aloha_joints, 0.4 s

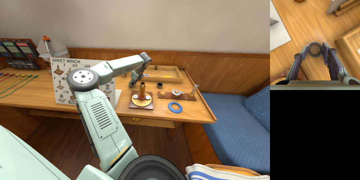R joints -69 109 96 92 96 89 -102, 751 305 886, 8 41 -91, 98 -19 1, 46. Torso joints 604. Base. Camera 232 35 1340, 67 31 -67, 42 -91 0
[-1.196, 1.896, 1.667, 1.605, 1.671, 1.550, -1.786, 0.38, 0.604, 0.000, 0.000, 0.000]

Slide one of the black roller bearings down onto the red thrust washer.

[-1.198, 1.918, 1.646, 1.596, 1.649, 1.568, -1.772, 0.33, 0.604, 0.000, 0.000, 0.000]
